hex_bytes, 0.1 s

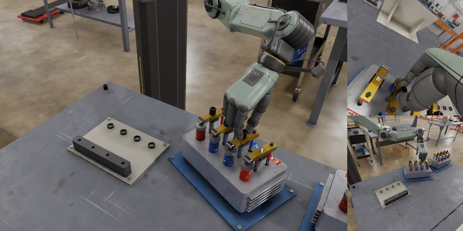R 173 506 595, -3 100 -1, -83 -3 -56, 4, tips 19 39 149, 22 71 151, 8 54 84, -13 51 74. Base. Camera 703, 0 61 79, 100 1 0

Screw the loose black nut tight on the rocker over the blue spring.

800800800800800800EAF7F47E38017F8812801800800800800800800800800800
